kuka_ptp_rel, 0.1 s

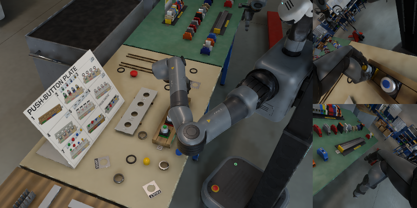R joints 75 120 -72 123 -106 77 -100, 442 -430 153, 0 0 -100, 58 -82 0, 96, tips 17 -13 122, 29 106 123, 6 107 125, -18 107 121. L joints 10 81 -5 133 116 -76 -53, 390 214 70, 0 0 -100, 14 99 0, 27, tips 17 -23 124, 25 -66 125, 6 -66 125, -14 -42 57. Torso joints 619. Base. Camera -191 1018 991, 48 -52 -71, -74 -67 0

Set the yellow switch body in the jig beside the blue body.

L: PTP_REL {A1 0.47, A2 0.24, A3 0.88, A4 -0.09, A5 0.96, A6 -0.66, A7 0.45}
L: GRIP(34.0)
L: SET_thumb({thumb_x 0.0, thumb_y 2.5, thumb_z 0.0})
L: SET_index({index_x 1.1, index_y -5.2, index_z 0.1})
L: SET_middle({middle_x 0.0, middle_y -5.0, middle_z -0.1})
L: SET_ring({ring_x 0.0, ring_y 0.0, ring_z 1.1})
